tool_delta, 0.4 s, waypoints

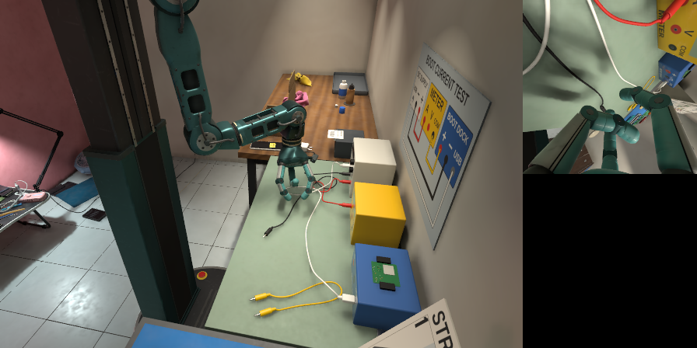R 92 567 766, 5 75 -66, 5 -66 -75, 37, tips 0 29 107, 22 13 152, -22 13 153. Base. Camera 629, -1 54 84, 100 2 0

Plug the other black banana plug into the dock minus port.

R438542539502464541501t500500500i500501499m500500500
